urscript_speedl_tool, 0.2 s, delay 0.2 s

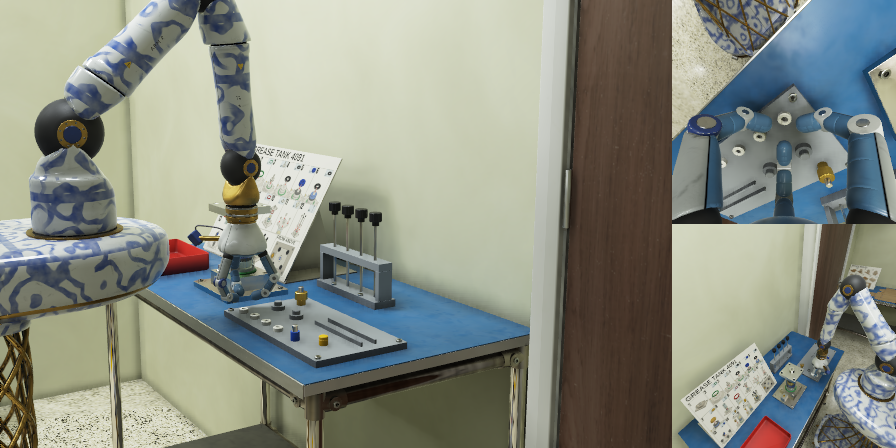R -174 445 1597, 0 100 1, 61 0 80, 29, tips 0 -23 133, 20 11 132, -19 12 133. Base. Camera 472, 0 19 98, 100 0 0

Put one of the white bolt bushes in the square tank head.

speedl(in_tool([0.004, 0.001, 0.072, 0.00, 0.00, 0.04]), a=5)
rq_move(201)
set_thumb([0.000, 0.000, 0.000])
set_index([0.000, 0.000, 0.000])
set_middle([0.000, 0.000, 0.000])
set_base([0.000, 0.000, 0.00])
